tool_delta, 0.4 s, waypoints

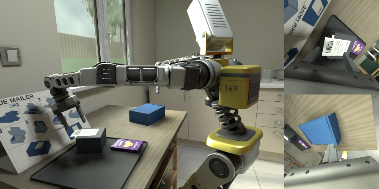R 109 233 1241, -12 87 -49, 59 46 67, 0. L -318 277 746, 34 94 1, 94 -34 3, 76. Base. Camera 403, -1 20 98, 100 3 0

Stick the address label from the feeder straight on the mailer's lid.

R500500500 L499505543500500500500 B500500500
